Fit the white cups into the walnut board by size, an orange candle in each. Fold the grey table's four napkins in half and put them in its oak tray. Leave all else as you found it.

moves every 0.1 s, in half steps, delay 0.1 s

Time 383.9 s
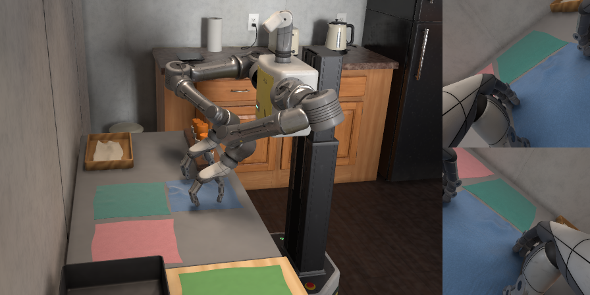C522 R480712684499600500403499477063t512512634i525590636m506590635r489590631e455634754 L491712636499600500597500523062t512488634i524410635m506410636r489409631e574615596

R500506502
R502504502 L502502502
hold
L503500504
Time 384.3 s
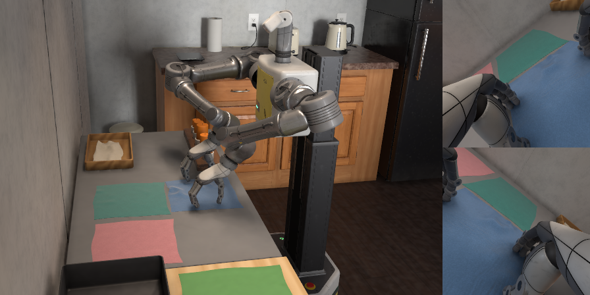C522 R480714684499600500403499477063t512512634i525590636m506590635r489590631e455635753 L491714636499600500597500523062t512488634i524410635m506410636r489409631e574616596

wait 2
L500498502
hold
R500502502 L500502502
R500506502 L502504502
R502508502 L502506502
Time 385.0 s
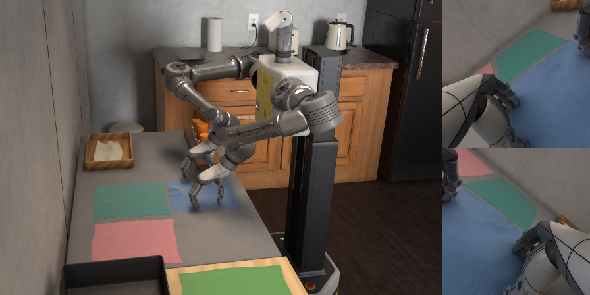C522 R480714684499600500403499477063t512512634i525590636m506590635r489590631e455635753 L491714636499600500597500523062t512488634i524410635m506410636r489409631e573617596

R502508502 L500508502
R503508504 L500508502
R501506504 L500506502
L503506504m500499500
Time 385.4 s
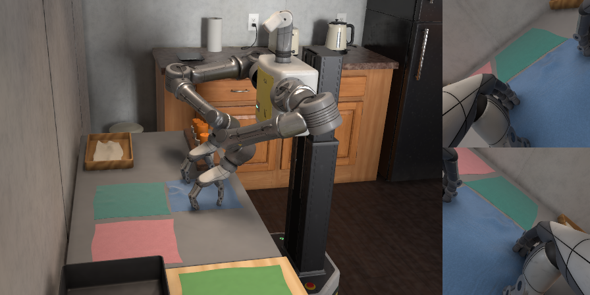C522 R480716684499600500403499477063t512512634i525590636m506590635r489590631e455636753 L491715636499600500597501523062t512488634i524410635m506411635r489409631e573618595

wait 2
Rt500500501
Rt500502501i500498500m500498501r500498500 Lt500499500i501502500m500501501r500502500
Rt501506501i500495500m500495501r500495500 Lt501495500i500505500m500505500r500505500
Rt501509500i500492500m500492500r500492500 Lt501492500i500509500m500508500r500508500
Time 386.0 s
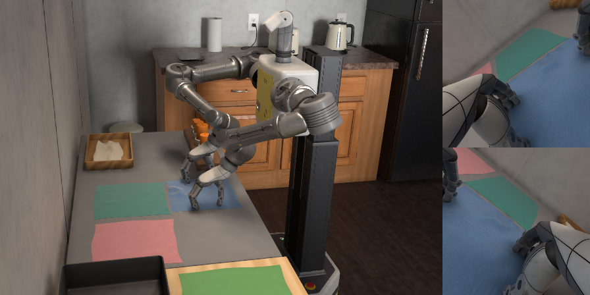C522 R480715684499600500403499477062t512512634i525590636m506590635r489590631e455636753 L491716636499600500597501523062t512488634i524410635m506410635r489409631e573618595

Rt502511500i500490500m500488500r500490500 Lt502489500i500511500m500511500r500510500
Rt500499500i500489500m500500499r500489500 Li500512500m500512500r500511500
Rt500501500i500496500m500499500r500496500 Lt502489500i500501500m500511500r500510500
Rt501517498i500493499m500496499r500498500 Lt502489500i500499500m500505500r500505500
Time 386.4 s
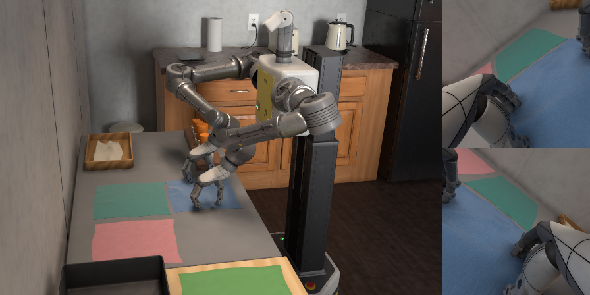C522 R480715684499600500403499477053t512513634i525577636m507586635r489577631e455636753 L491715636499600500597501523048t513483634i525416636m506421635r489422631e573618595

Rt503533493i499487496m500489498 Lt502488500m500505500r500503500
Rt505545487i498480493m500485496 Lt501491498i500507499m500502499
Rt504541487i498482494m500486497r500496500 Lt502476494i499518497m500508498r500502500
Rt501521492i499486496m500488498r500493500 Lt504461487i498528494m500511496r500502500
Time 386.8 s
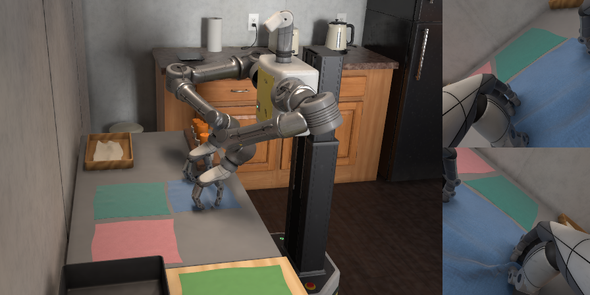C522 R480716684499600500403499477006t519547627i523562631m507575632r489577631e455636753 L491715636500600500597500523040t514477634i525415636m506427635r489427631e573618595

Rt499512496i499488497m500491499r500491500 Lt503466487i498528494m500511497r500502500
Rt499508497i499488497m500494500r500491500 Lt501479491i498522494m500510497r500505500
Rt498503500i499490498m500497501r500492500 Lt498496500i499508499m500506500r500507500
Rt498498502i500493500m500499502r500494500 Lt497503503i500505499m500503501r500507500
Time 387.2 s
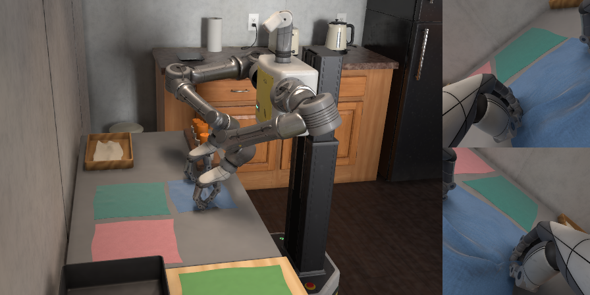C522 R480716684499600500403499477000t519548628i524562633m507566632r489568631e455636753 L491716636499600500597501523000t520445624i524437632m506439631r489430631e572618595

Rt498495503i500495500r500496500 Lt497508505i500502501m500500503r500506500
Rt498494503m500499501r500496500 Lt497509505m500500502r500506500
R504504501t498495502i500497500r500496500 Lt497510504i500500501
Rt498495502i501498501 Lt497510504m500500501r500504500
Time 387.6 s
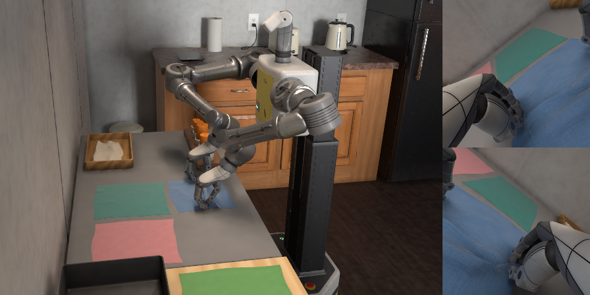C522 R480716684498600500403498477004t518543631i524560634m507565634r489560631e455636753 L491716636499600500597501523000t519450629i524438633m506442634r489439631e572618595

Rt499495502 Lt497510504i501499501
Rt499496501i501499500r500499500 Lt497511504i501498501
Rm500499501r500498500 Li501497501
Rt499498501 Lr500501500
